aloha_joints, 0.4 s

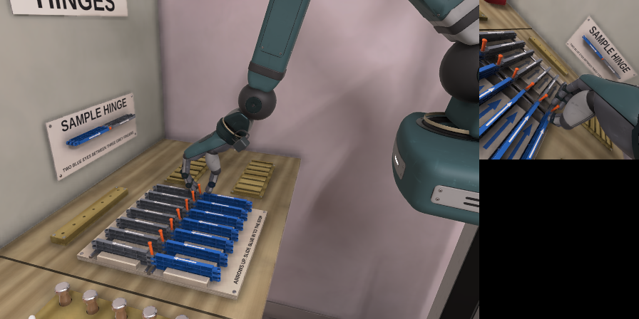R joints -9 39 127 -23 0, 531 87 55, 0 0 -100, 99 15 0, 18, tips 15 30 124, 24 63 125, 7 63 125. Torso joints 635. Base. Camera 215 647 414, 34 -85 -41, -92 -39 4
[-0.151, 0.676, 2.215, -0.396, -0.002, 0.19, 0.015, 0.030, 0.124, 0.024, 0.063, 0.125, 0.007, 0.063, 0.125, 0.635, 0.000, 0.000, 0.000]

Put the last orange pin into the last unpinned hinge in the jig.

[-0.150, 0.629, 2.226, -0.360, -0.003, 0.20, 0.015, 0.030, 0.125, 0.025, 0.063, 0.125, 0.006, 0.062, 0.126, 0.635, 0.000, 0.000, 0.000]
